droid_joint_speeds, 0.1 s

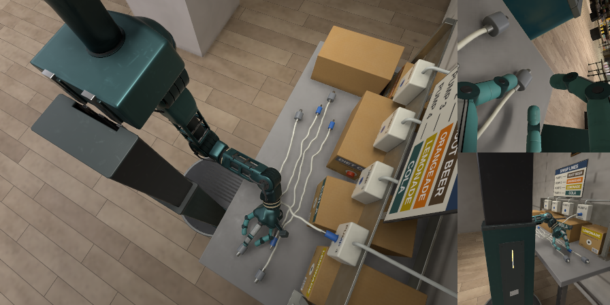R joints 93 1 98 -39 -67 143, -129 -331 73, -86 15 -48, -9 89 44, 49, tips 0 -33 152, 28 16 152, -28 16 152. Torso joints 716. Base. Camera -120 -365 1028, 23 26 -94, 50 -86 -11

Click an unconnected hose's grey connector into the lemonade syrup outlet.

[0.07, 0.00, -0.05, 0.02, 0.09, -0.02, 0.67, 0.000, 0.000, 0.000, 0.000, 0.000, 0.000, 0.000, 0.000, 0.000, 0.000, 0.000, 0.000, 0.00]
